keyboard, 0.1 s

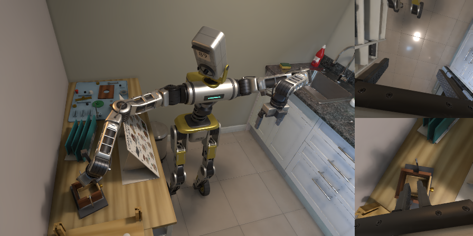R -330 888 576, -45 84 30, 55 0 83, 16. L 497 701 799, 0 100 0, 96 0 29, 110. Base. Camera 1047, 5 66 75, 100 -8 0

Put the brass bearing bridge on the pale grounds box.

B -2 0 -0.1
